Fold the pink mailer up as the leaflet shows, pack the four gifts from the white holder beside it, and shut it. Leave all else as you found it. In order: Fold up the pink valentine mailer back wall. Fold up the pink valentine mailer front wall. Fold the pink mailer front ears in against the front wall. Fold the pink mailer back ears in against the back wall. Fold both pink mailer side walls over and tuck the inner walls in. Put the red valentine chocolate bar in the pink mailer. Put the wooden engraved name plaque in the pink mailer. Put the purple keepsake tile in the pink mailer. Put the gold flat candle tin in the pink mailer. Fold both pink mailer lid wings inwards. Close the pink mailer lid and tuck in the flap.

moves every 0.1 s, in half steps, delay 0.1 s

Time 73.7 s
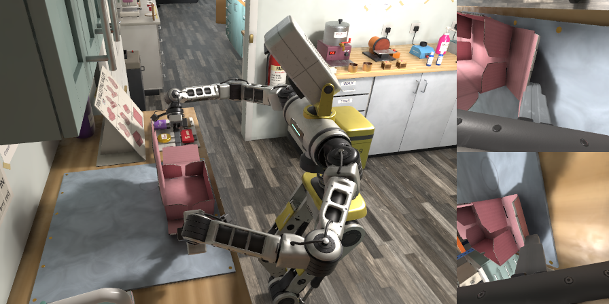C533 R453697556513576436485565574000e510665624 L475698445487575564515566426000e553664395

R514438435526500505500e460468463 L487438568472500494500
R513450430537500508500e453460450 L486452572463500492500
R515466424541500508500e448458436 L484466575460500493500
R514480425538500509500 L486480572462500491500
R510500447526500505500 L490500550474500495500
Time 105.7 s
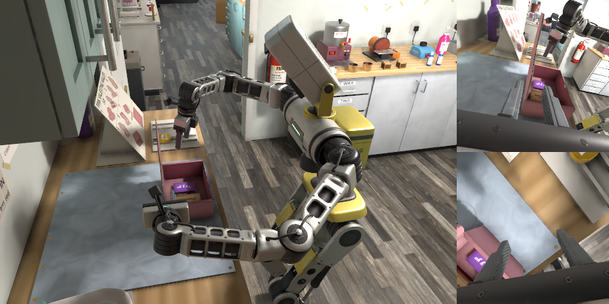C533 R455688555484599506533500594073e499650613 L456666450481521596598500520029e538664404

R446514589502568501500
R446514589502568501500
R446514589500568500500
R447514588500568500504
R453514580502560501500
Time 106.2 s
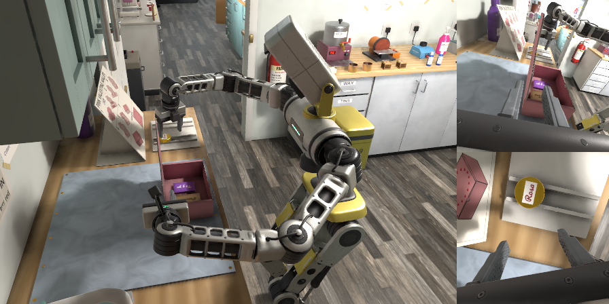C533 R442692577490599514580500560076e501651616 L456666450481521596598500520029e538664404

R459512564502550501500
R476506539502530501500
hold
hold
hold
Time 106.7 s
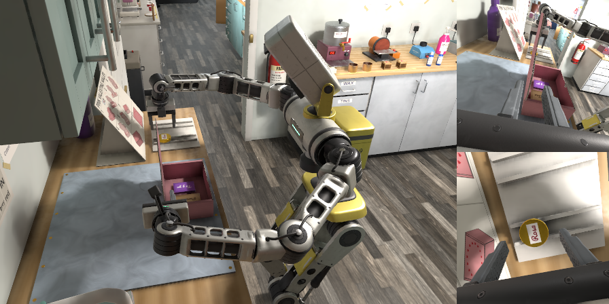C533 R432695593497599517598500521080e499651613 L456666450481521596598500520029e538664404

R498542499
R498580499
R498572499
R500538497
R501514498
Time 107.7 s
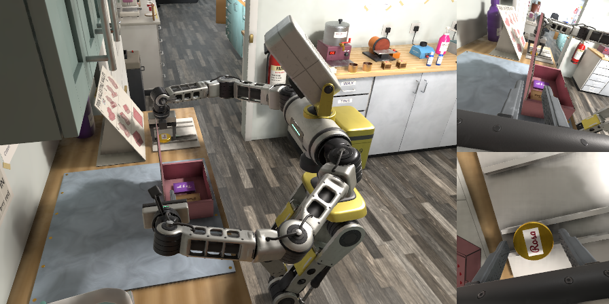C533 R432708593496598517598500521062e499657613 L456666450481521596598500520029e538664404

hold
hold
R500500500500500500495
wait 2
R500480500
R501456496500498500500
R510426477499490502500
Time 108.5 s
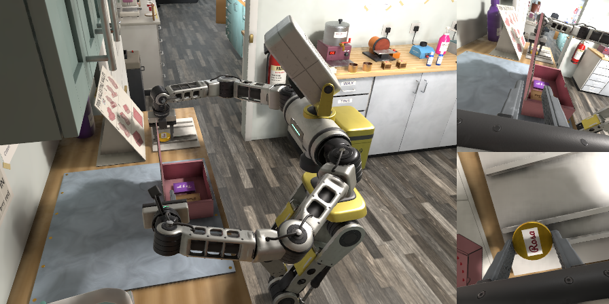C533 R432705593496598517598500521057e499656613 L456666450481521596598500520029e538664404

R521408456500478500500
R536430435500456500500
R550466417501438498500
R556488412501430498500e507492508
R556492412498428499500
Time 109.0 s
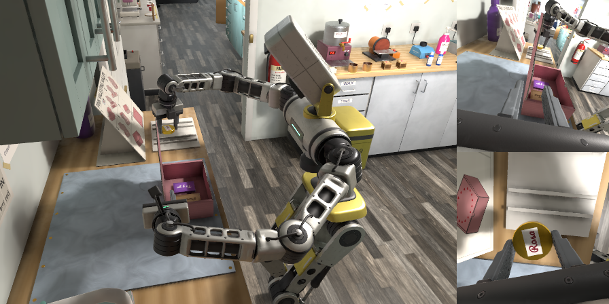C533 R441689577490598515583500556057e500650614 L456666450481521596598500520029e538664404

R556494412498428499500
R557494410500430497500
R556494409500430497500
R554494408500430500500
R546496395500434500500
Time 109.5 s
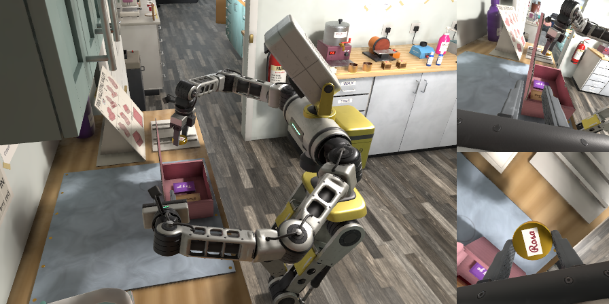C533 R456687553483598506531500595057e499649613 L456666450481521596598500520029e538664404

R534500381498442499500
R516504372498454499500
R503510372500468500500
R499508384500476500500
R500506407499480502500
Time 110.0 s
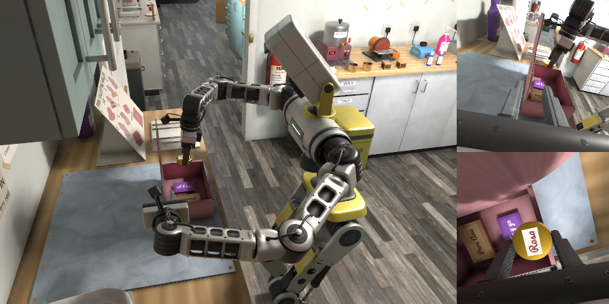C533 R462688520483599498487499599057e489649593 L456666450481521596598500520029e538664404

R498504449
R498502483
hold
hold
R500532500
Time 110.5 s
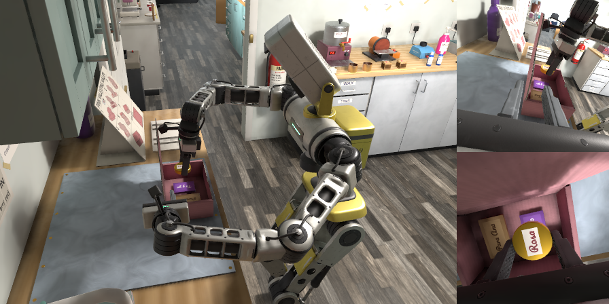C533 R462689511483598497480500598057e487649582 L456666450481521596598500520029e538664404

R500564500
R499576502
R499568502
R502550501
R503530500500500500513
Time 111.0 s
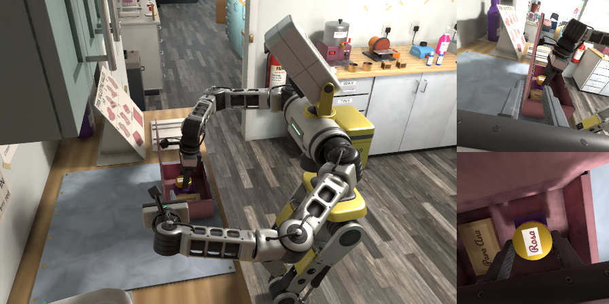C533 R462705511483598497481500598057e487656583 L456666450481521596598500520029e538664404

R500512500
hold
R500500500
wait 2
R506442502498502499500
R508390509494508495500
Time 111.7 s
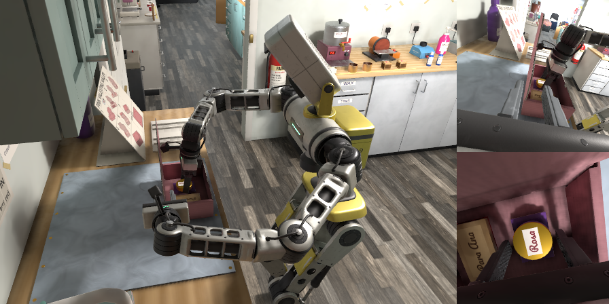C533 R462707511483598497481500598070e488658583 L456666450481521596598500520029e538664404

R505386524477526488500
R499418542461544478493
R493446552453552472500
R492466551450556473485
R490476550450556473500
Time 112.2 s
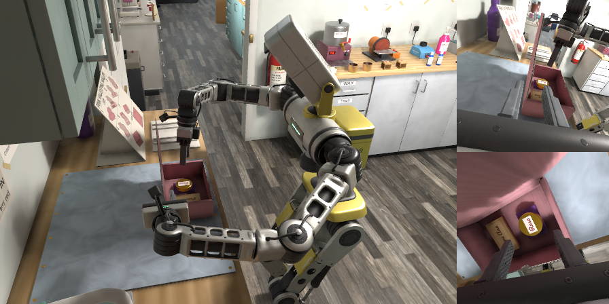C533 R462684519493597475510525596063e491653597 L456666450481521596598500520029e538664404

R490480550450556473493
R490480550452556471500
R488480549452556471492
R484480545450556473500
R479480542452556474493
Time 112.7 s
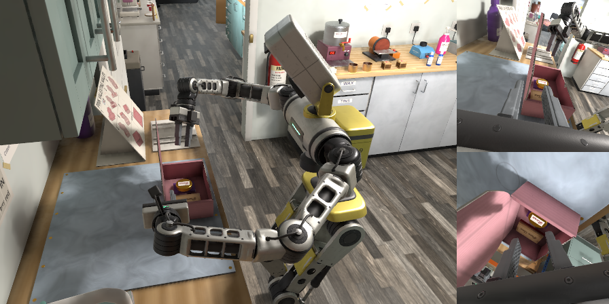C533 R460678532492578437564552556040e505660620 L456666450481521596598500520029e538664404

R471480536452554474500e560502553
R461480528450554473493e552500541
R451480518450556473500e537502528 Le501494498
R440478510449556474493
R434480505451556476500
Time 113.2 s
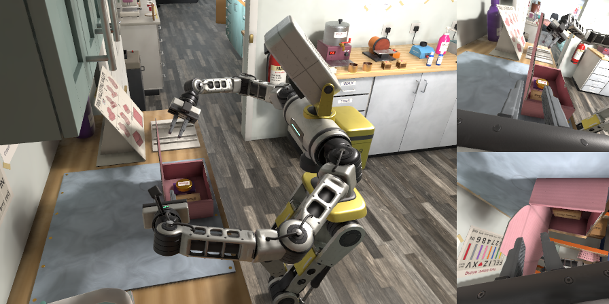C533 R450672541469548418590543491026e520662633 L456666450481521596598500520029e538664404

R431482506452556474492
R439484504458550476500
R449484502463542480500
R457484500469536484496e485516486
R474490498482522491500e490518490
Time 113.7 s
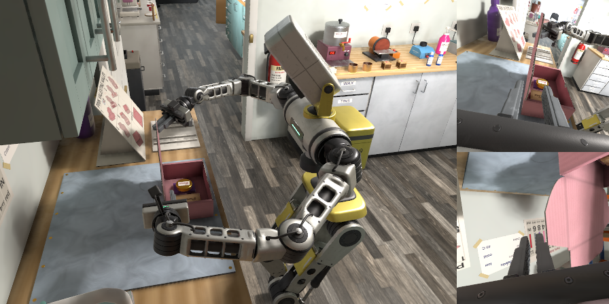C533 R434667542439526425578508438011e519663632 L456666450481521596598500520029e538663404

R490498500492508497500
hold
hold
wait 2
L497500508
R502500501 L488500543
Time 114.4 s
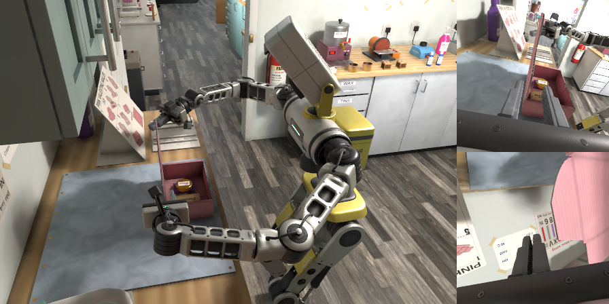C533 R430666542433522429572499431004e518665631 L456666450481521596598500520029e538664404

L476500582500500497500
L473500602
L477500600500500500494
L488500573
R502500497 L496502539500500500470
